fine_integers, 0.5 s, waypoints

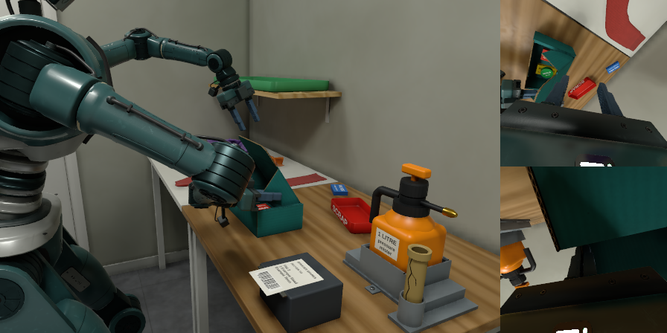R 544 -60 108, 99 -1 -17, 1 100 1, 2. L 567 178 272, 41 -14 -90, 89 30 35, 54. Base. Camera 129 -842 442, 38 88 -28, 92 -40 0
54393,-6019,10815,209,17372,46,230,56697,17773,27182,16336,21636,1852,5408,0,0,0

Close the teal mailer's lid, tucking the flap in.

54372,-6019,10814,232,17355,65,28,56449,7956,26303,20599,21295,2212,5575,-1,-7,0
